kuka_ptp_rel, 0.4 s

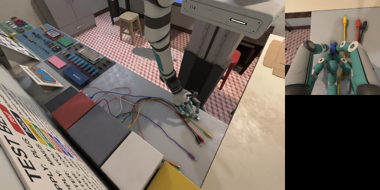R joints 4 86 114 -79 -49 117, 306 168 14, -3 74 -67, 61 -52 -60, 23, tips 0 -29 147, 27 -9 146, 5 7 146, 12 -17 93, -8 -3 146. Torso joints 940. Base. Camera 733 250 669, -40 -45 -80, -72 70 -3

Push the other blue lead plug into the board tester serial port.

PTP_REL {A1 0.12, A2 -0.74, A3 0.80, A4 -0.05, A5 0.02, A6 -0.09}
GRIP(21.9)
